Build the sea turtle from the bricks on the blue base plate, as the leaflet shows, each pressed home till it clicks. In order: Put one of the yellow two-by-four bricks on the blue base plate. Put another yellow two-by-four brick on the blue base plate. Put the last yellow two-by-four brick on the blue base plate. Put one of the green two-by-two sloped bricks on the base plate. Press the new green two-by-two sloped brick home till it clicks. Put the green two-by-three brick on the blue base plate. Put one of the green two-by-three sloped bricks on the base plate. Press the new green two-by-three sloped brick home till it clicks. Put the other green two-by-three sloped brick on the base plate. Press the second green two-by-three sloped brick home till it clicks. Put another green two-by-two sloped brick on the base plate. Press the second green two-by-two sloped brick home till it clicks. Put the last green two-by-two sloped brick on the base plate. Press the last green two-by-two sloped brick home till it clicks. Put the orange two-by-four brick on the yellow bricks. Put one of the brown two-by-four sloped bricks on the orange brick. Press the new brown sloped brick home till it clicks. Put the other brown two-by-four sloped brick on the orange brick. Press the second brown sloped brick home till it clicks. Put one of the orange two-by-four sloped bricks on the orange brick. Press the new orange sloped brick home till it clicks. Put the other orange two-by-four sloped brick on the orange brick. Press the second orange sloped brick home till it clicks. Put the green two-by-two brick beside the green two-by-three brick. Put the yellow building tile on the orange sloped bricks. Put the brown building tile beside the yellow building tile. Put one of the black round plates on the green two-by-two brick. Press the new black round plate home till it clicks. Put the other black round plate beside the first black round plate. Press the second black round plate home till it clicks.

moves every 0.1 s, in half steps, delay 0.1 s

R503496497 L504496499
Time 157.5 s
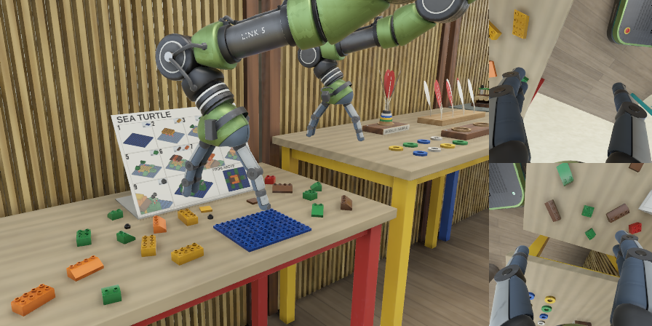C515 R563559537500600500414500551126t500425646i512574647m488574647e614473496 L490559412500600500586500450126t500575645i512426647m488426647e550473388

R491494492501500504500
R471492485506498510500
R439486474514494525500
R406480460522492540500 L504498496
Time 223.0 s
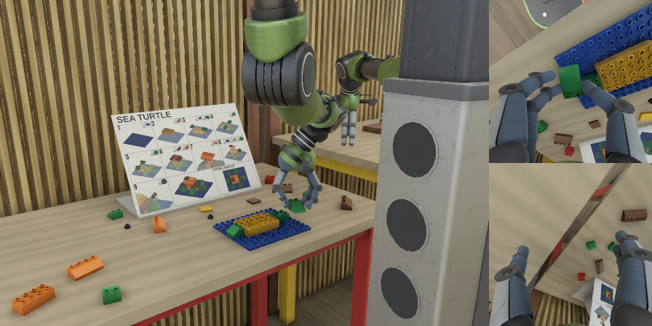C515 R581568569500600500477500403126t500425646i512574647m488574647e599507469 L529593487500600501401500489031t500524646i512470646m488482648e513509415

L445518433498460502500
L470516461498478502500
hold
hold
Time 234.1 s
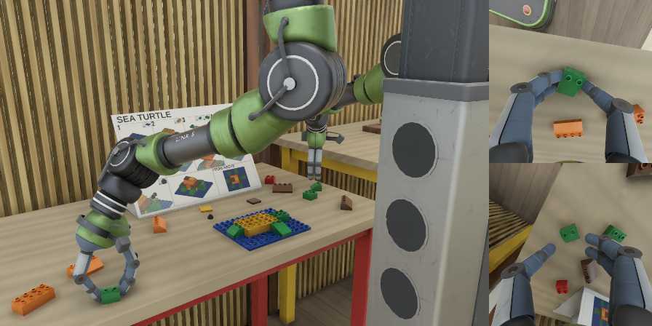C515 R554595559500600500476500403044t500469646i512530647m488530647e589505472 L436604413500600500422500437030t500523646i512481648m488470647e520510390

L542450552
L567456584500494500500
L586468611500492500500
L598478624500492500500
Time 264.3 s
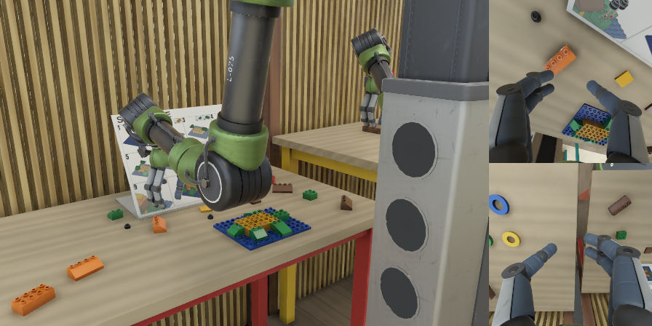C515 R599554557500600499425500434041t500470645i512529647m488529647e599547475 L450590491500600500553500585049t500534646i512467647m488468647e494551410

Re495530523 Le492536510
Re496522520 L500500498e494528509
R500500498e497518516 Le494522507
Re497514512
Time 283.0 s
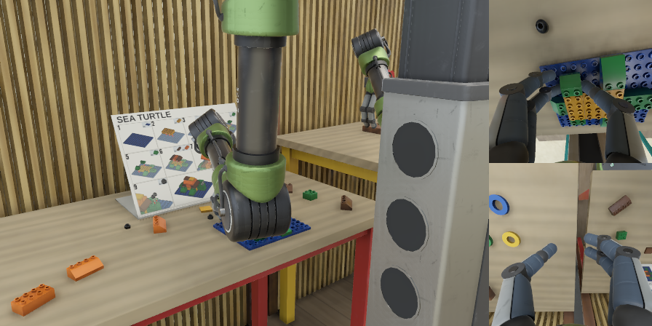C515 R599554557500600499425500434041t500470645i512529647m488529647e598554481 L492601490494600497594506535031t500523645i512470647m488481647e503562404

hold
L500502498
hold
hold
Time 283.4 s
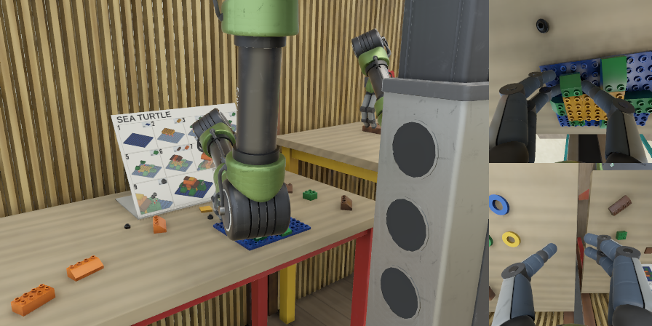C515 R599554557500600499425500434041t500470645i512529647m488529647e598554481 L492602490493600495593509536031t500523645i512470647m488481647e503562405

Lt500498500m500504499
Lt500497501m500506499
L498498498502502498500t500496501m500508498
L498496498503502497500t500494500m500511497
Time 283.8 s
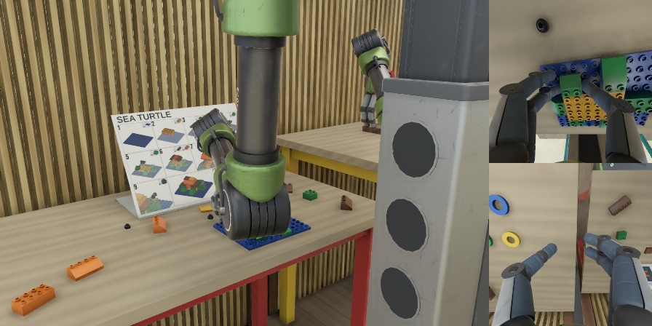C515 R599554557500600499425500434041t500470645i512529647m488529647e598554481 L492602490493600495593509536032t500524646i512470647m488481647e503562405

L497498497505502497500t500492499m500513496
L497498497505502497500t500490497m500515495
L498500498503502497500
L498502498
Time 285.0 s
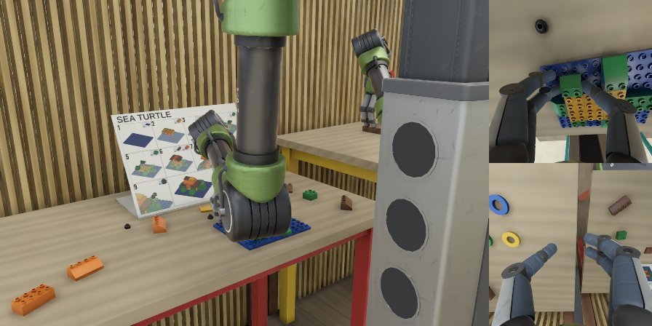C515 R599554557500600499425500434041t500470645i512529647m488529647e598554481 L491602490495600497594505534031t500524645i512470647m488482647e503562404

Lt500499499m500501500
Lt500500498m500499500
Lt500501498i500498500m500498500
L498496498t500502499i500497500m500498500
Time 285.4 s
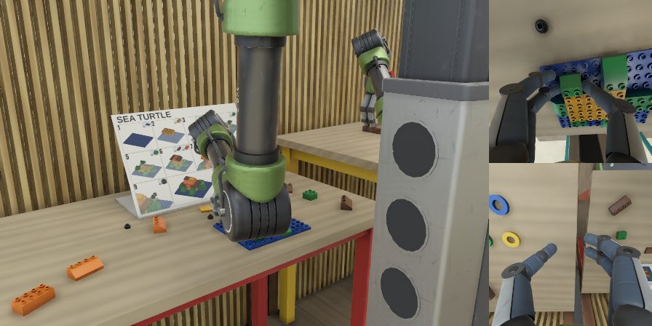C515 R599554557500600499425500434041t500470645i512529647m488529647e598554481 L491602490496600497594505534033t500525645i512470647m488480647e503562404

L498480498503502495500t500503500m500498500
L498464498506502491500t500502500i500501500
L495460497i500503500m500495500
L491466494t500501501m500493500
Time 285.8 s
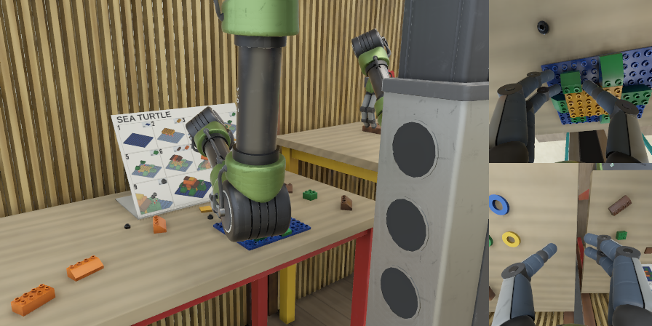C515 R599554557500600499425500434041t500470645i512529647m488529647e598554481 L491599490498600499594502534037t500527645i512468647m488478647e502562404

L480478487500500498500t500502501i500503500
L469488483
L467498482
L471506483
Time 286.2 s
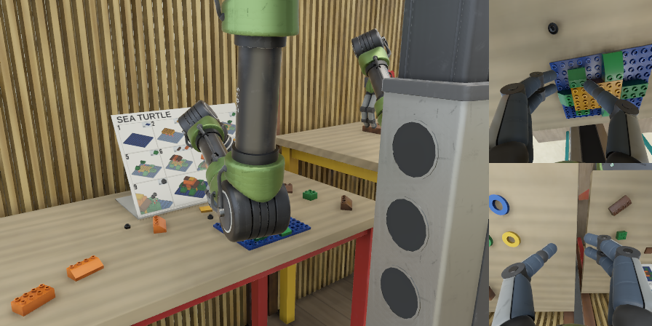C515 R599554557500600499425500434041t500470645i512529647m488529647e598554481 L488595488500600500594500533041t500529645i512471647m488472647e502562405

L482512490
L491516494
L497518495
L499518496500500502500
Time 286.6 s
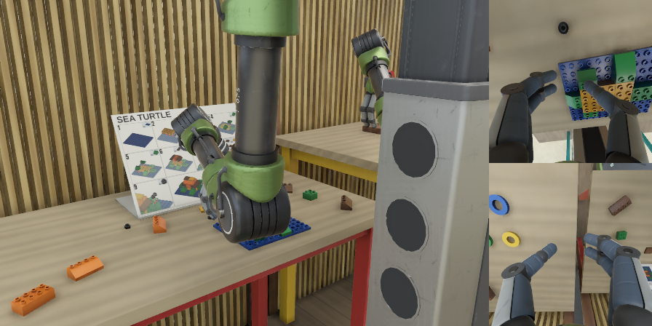C515 R599554557500600499425500434041t500470645i512529647m488529647e598554481 L485597487500600500594500533041t500529645i512471647m488471647e502562404

L501518496497500503500
L501522494
L501524494497500503500
L500524492497500503500
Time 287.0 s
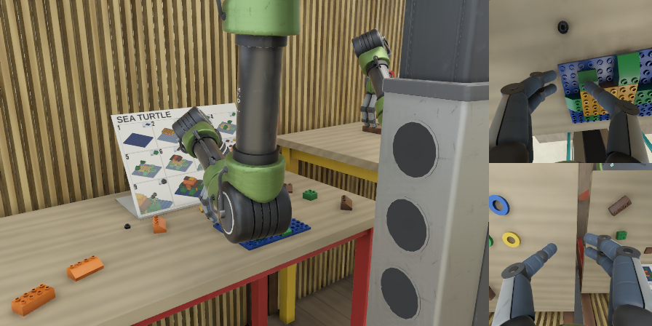C515 R599554556500600499424500434041t500470645i512529647m488529647e598554481 L485599487499600500594501533040t500529645i512471647m488471647e502562404

L500524492
L497522493t500502502
L497512493498500502500
L497500495498500500500
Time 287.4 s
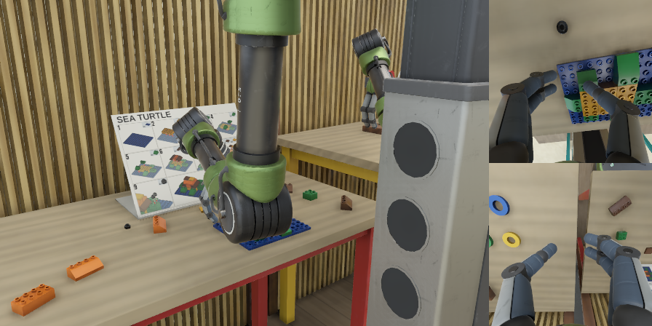C515 R599554556500600499424500434041t500470645i512529647m488529647e598554480 L485599487500600500594500534040t500528644i512471647m488471647e502562404

L498488498500500500500t500503503
L500478498
L500478498
Lt500499499
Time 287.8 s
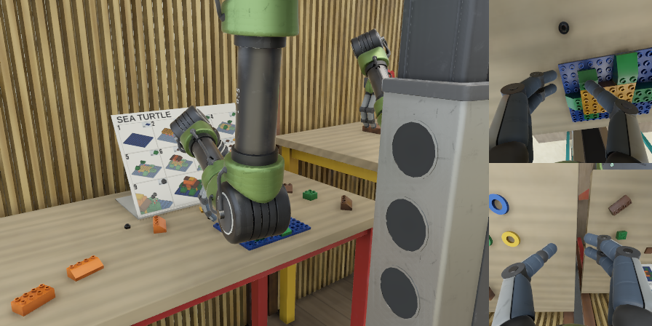C515 R599554557500600499425500434041t500470645i512529647m488529647e598554481 L485597487500600500594500534043t500531647i512471647m488471647e502562404

L500492498
hold
Lt500499499
hold
L500494498t500507500i500492500m500493500
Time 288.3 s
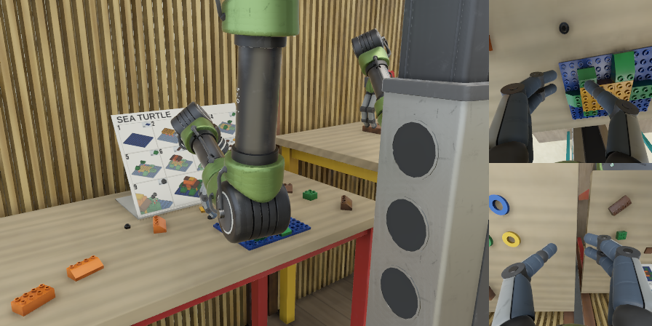C515 R599554557500600499424500434041t500470645i512529647m488529647e598554481 L485596487500600500594500534041t500530646i512471647m488471647e502562404

L500486498t500516500i500484500m500484500
L497470503504500501500t500516500i500484500m500484500
L495454515508496500500
L481434533520498500500
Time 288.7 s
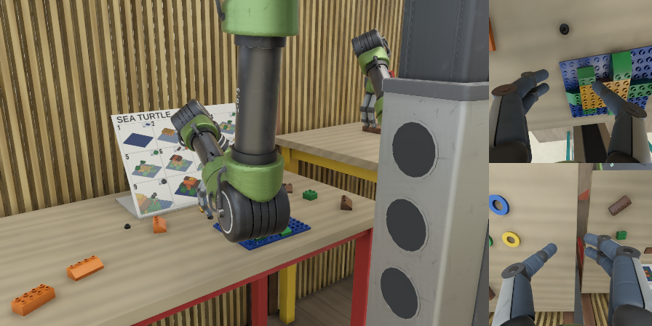C515 R599554557500600499425500434041t500470645i512529647m488529647e598554481 L485593487500600501594500534069t500544646i512457647m488457647e502562404

L457412548534502501500
L423412551547512508500
L389432541553520520500
L365460528550526532500
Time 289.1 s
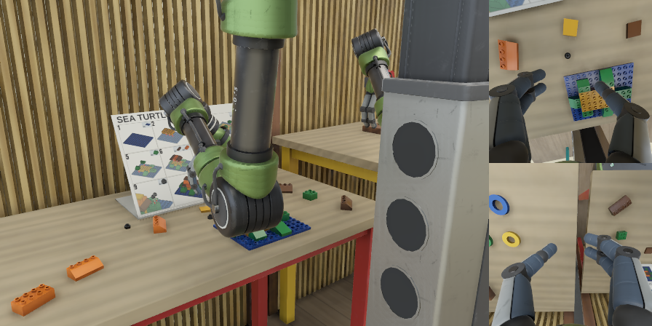C515 R599554557500600499425500434041t500470645i512529647m488529647e598554481 L477580495498598520595496531074t500546645i512455647m488455647e499562408

L353484515543530546500
L351496506533534556500
L356504495522536566500
L360504486510538574500
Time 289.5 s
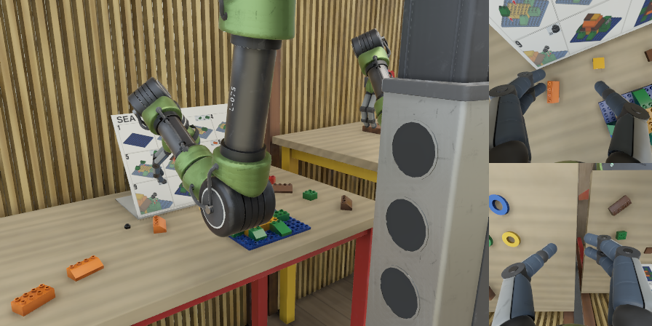C515 R599554557500600499425500434041t500470645i512529647m488529647e598554481 L453577499481587545598514515075t500546645i512455647m488455647e496561409

L367506473499542578500
L375504464489546579500
L383504454478550579500
L392504443467554577500
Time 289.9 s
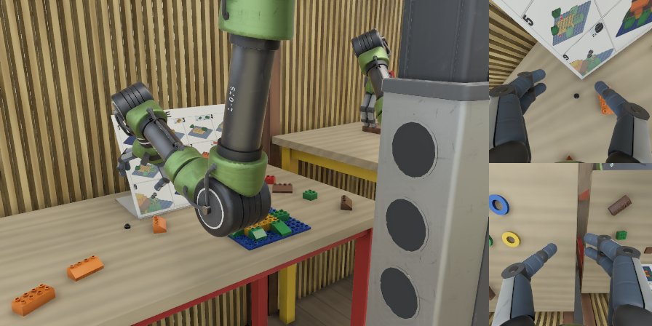C515 R599554557500600499425500434041t500470645i512529647m488529647e598554481 L430577495458574553584554492075t500546645i512455647m488455647e494561409

L402504433457556573500
L412506423447558566500
L422508415438558558500
L433510405430558548500
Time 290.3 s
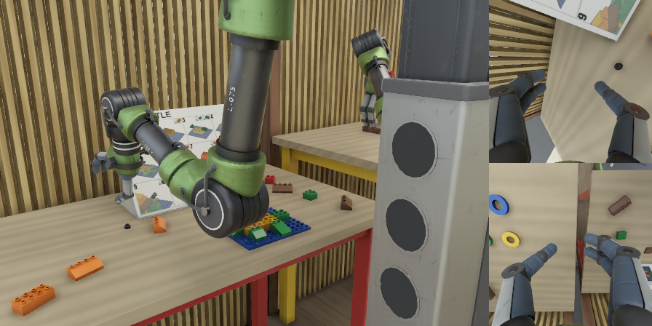C515 R599554557500600499425500434041t500470645i512529647m488529647e598554481 L413578485447566553549575455075t500546645i512455647m488455647e493561409

L443510395426556539500
L456512386422554528500
L465512378421552515500
L477514370420548503500
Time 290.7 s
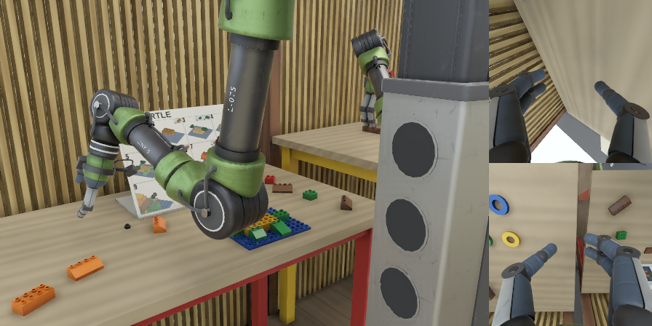C515 R599554557500600499425500434041t500470645i512529647m488529647e598554481 L404580468448574542513555418075t500546645i512455647m488455647e492561408

L489516364422546491500
L500518359428542482500
L511520355435540471500
L520524353445538461500
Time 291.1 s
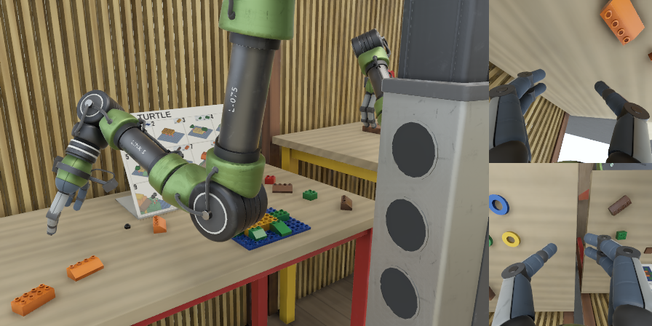C515 R599554557500600499425500434041t500470645i512529647m488529647e598554481 L402583445460590520490517402075t500546645i512455647m488455647e492561406

L527528350456536449500
L522530355468538448500
L505532364480540453500
L488532389489540465500
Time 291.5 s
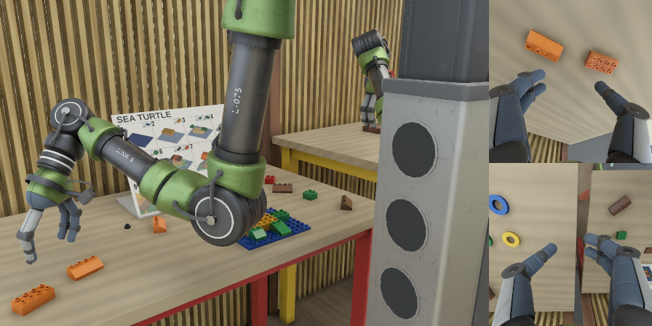C515 R599554557500600499425500434041t500470645i512529647m488529647e598554481 L406588421488599503471499404075t500546645i512455647m488455647e492561403

L475532419494532480500
L476526452496522491500
L485516476
hold
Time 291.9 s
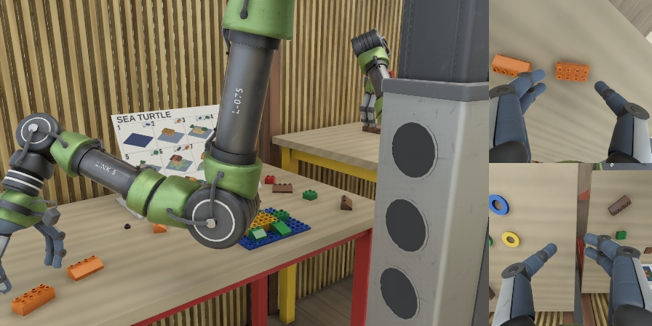C515 R599554556500600499424500434041t500470645i512529647m488529647e598554481 L403593408501600500455501411075t500546645i512455647m488455647e490561401

L500500498500502502500
hold
hold
L504514499
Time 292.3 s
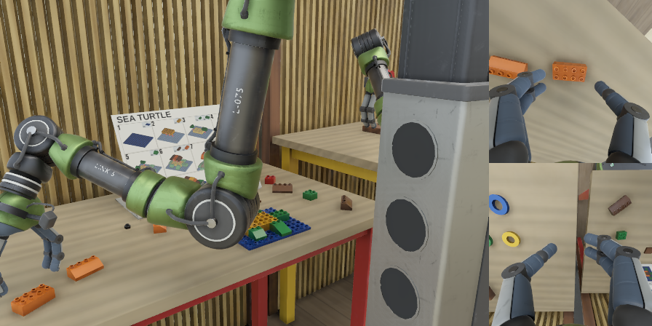C515 R599554557500600499425500434041t500470645i512529647m488529647e598554481 L402594408500600500453500412075t500546645i512455647m488455647e490561401

L506530499
L506544499502500502500
L504544501
L502538500
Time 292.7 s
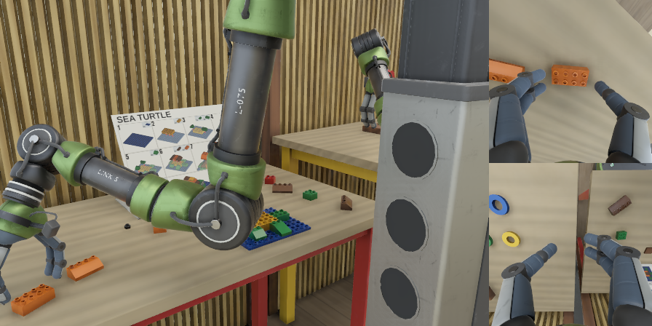C515 R599554557500600499425500434041t500470645i512529647m488529647e598554481 L403598408500600500453500412075t500546645i512455647m488455647e492562401

L502528498
L502516498
hold
hold
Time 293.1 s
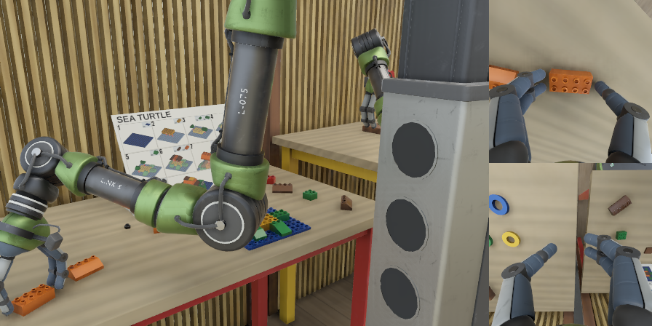C515 R599554557500600499425500434041t500470645i512529647m488529647e598554481 L403603408499600500453500412075t500546645i512455647m488455647e494562400

hold
Lt500496500i500503500m500503500
Lt500495500i500504500m500504500
Lt500495500i500504500m500504500
Lt500495500i500505500m500504500
Lt500495500i500505500m500505500
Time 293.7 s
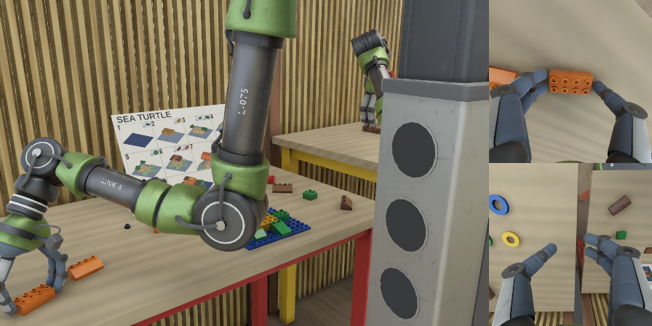C515 R599554557500600499425500434041t500470645i512529647m488529647e598554481 L403603408499600500453500412067t500542645i512458647m488458647e494562400

Lt500495500i500505500m500505500
Lt500499500i500500499m500505500
Lt500493499i500505499m500505499
Lt500479495i500516497m500515497
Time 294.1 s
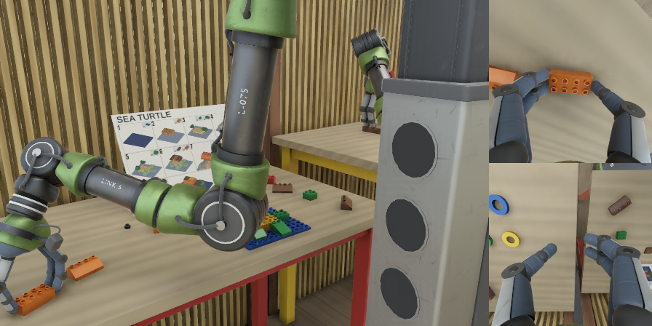C515 R599554557500600499425500434041t500470645i512529647m488529647e598554481 L403603408499600500453500412061t500539646i512461647m488461647e494562400

Lt500466489i500526494m500525494
Lt500463487i500529493m500529493
Lt500464487i500531492m500531492
L500496500
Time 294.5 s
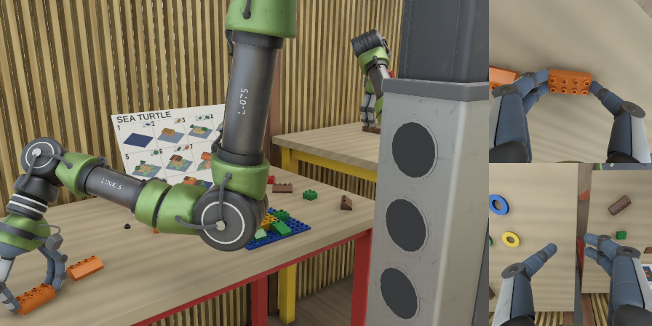C515 R599554557500600499425500434041t500470645i512529647m488529647e598554481 L403603408499600500453500412057t500536644i512462646m488462647e494562400

L502474500
L505444503500502500500
L520406513500516500500
L539384527500532500500
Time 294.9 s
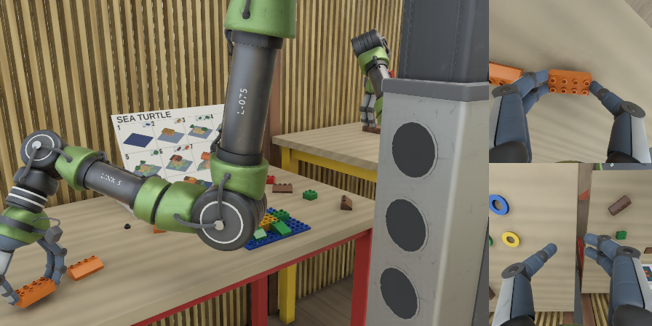C515 R599554557500600499425500434041t500470645i512529647m488529647e598554481 L404598408499600500453500412057t500536644i512462646m488462647e493562400

L571390550500548500500
L597412571500556498500
L618446585500562498500
L629468592500566498500
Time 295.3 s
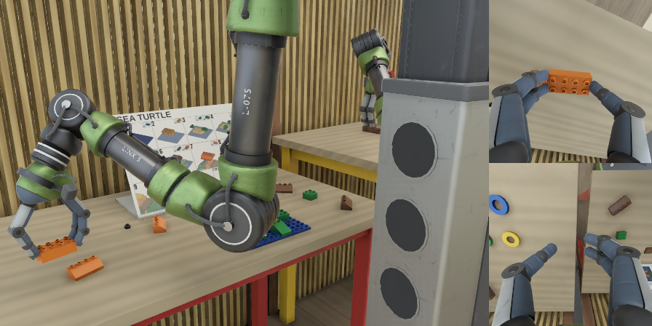C515 R599554557500600499424500434041t500470645i512529647m488529647e598554481 L415581417499600500432500427057t500536644i512462646m488462647e498562400

L633484595500570498500
L633488595500572498500
L629492594500572498500
L629492594502574498500
